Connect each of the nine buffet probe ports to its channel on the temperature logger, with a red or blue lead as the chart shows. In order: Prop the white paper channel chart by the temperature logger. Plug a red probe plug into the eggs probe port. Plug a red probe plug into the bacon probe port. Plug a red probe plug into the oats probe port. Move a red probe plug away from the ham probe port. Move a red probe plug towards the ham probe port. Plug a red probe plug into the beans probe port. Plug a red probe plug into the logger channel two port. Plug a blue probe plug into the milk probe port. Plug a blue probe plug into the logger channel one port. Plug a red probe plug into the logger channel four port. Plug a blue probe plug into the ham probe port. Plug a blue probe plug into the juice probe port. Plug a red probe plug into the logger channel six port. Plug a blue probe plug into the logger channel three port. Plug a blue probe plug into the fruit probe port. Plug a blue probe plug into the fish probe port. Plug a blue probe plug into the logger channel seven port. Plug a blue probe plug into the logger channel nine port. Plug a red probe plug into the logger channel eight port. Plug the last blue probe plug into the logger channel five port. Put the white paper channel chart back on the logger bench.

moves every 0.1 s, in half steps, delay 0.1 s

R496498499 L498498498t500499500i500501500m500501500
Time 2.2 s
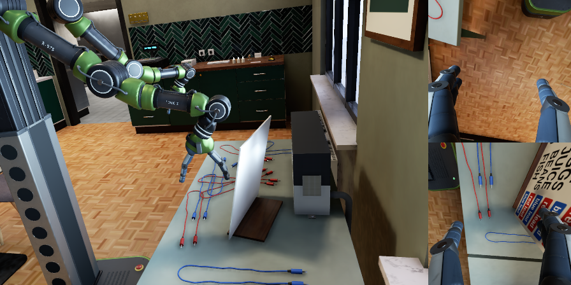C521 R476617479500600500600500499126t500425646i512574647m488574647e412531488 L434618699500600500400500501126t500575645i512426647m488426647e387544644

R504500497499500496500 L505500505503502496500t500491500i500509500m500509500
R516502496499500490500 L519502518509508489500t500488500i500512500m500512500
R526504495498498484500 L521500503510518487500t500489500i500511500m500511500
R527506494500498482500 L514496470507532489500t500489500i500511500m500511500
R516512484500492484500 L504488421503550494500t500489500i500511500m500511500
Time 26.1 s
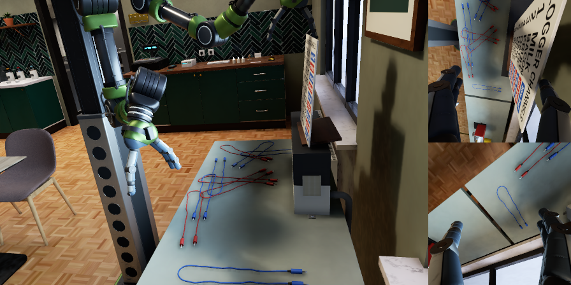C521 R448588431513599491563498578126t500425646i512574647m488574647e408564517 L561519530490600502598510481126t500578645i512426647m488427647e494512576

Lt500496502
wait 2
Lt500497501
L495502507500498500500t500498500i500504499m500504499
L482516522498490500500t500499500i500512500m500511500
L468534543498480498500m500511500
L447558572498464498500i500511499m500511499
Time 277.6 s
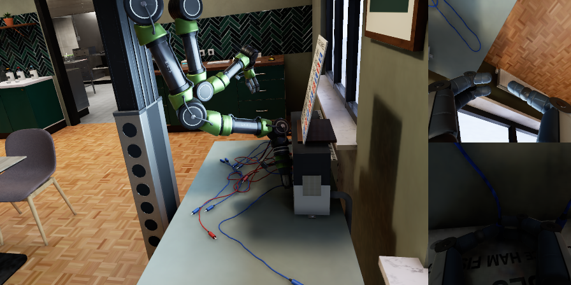C521 R552661523513599508513490599003t500491625i512510629m488512630e468574520 L542601689515599502473502596024t500521630i512480630m488480630e471577626

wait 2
R498500500t500511494i500489494m500488494
R498498502t500502499i500497498m500496497
R498498502t500492503i500506500m500505500
Rt500489504i500510501m500509501
Rt500489504i500510501m500509501
Rt500493502i500506501m500505501
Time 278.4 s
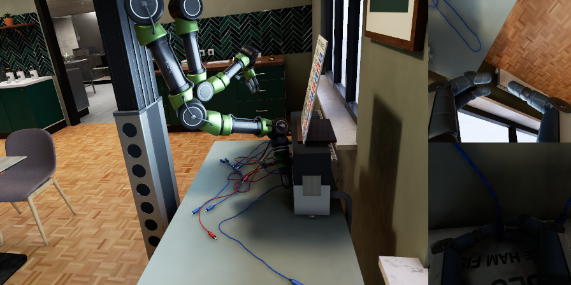C521 R552661524513599509513490599014t500484628i512515630m488515630e468574520 L542601689515599502473502596024t500521630i512480630m488480630e471577626

Rt500498500i500502500m500502500
hold
hold
R488476501
R476454503
R452440506502502498500
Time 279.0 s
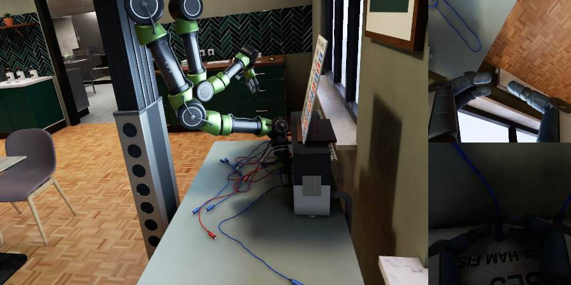C521 R551660524513599508513490599025t500478629i512520630m488520631e467574520 L542601689515599502473502596024t500521630i512480630m488480630e471577626

R428438505505508493500
R396440500512526481500
R372440495520544469500
R353438503529562463500
R346436519535574462500
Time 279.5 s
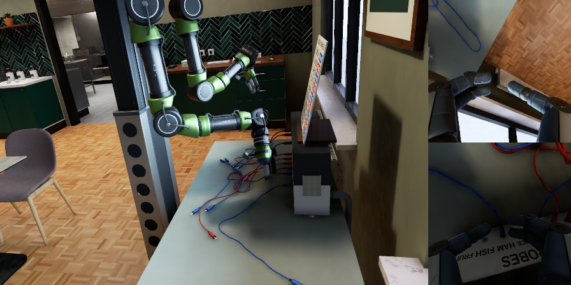C521 R534648525525596512526481595025t500478629i512520630m488520631e446577516 L542601689515599502473502596024t500521630i512480630m488480630e471577626

R352438546540582469500
R363444574544588478500
R383454603545592492500
R402464623544594505500
R426478643540594516500
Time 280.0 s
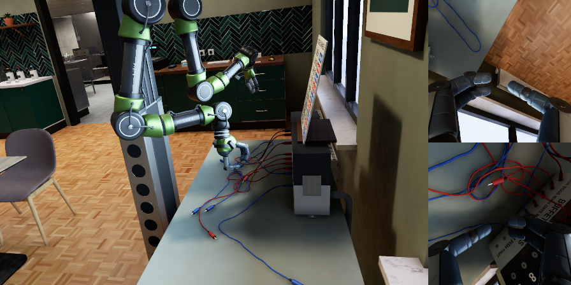C521 R507635540551585514570450551025t500478629i512520630m488520631e416571499 L542601689516599502473502596024t500521630i512480630m488480630e471577626

R447492654534592527500
R474504663528592535500
R495516669523592542500
R520526668516590546500
R539534663509590549500
